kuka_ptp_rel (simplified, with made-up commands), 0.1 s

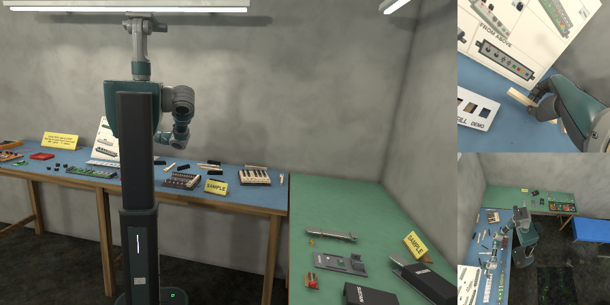R joints 46 -1 -73 78 6 -97 92, 534 127 64, 1 -1 -100, 90 -43 1, 8, tips 15 36 124, 24 58 125, 6 58 125, -9 41 57, -21 40 52. Torso joints 830. Base. Camera -1089 -217 590, 95 -13 -28, -12 -99 5

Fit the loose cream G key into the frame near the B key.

PTP_REL {A1 0.23, A2 4.27, A3 -1.19, A4 5.05, A5 1.69, A6 3.96, A7 -4.97}
GRIP(0.0)
SET_torso({t1 -0.8})
